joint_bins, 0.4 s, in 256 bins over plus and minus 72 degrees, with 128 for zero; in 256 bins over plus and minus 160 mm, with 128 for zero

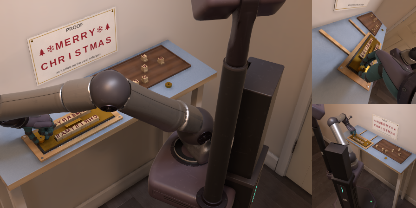R joints -52 48 -38 71 -1 92 128, 518 177 34, 0 -1 -100, -32 -95 1, 17, tips 15 30 125, 24 62 125, 6 63 125, -10 42 56, -22 42 51. Torso joints 567. Base. Camera -205 874 1013, 31 -68 -66, -90 -43 2

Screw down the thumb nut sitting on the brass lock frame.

128 128 128 128 128 128 128 50 125 114 132 128 136 129 128 135 130 128 128 128 128 128 128 128 128 128 128
